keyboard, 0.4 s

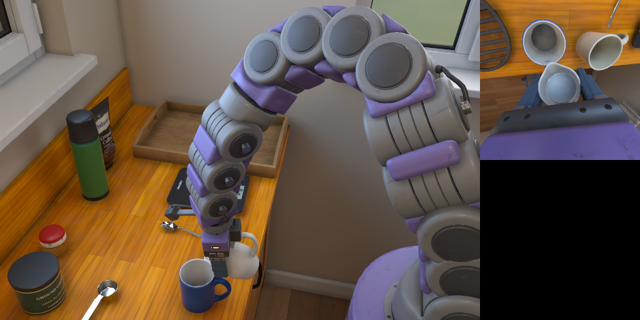R -19 745 659, 9 98 16, 4 -16 99, 65. Base. Camera 884, 2 60 80, 100 -3 0

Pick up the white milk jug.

> a1 f7 s1 i1 l11 x10
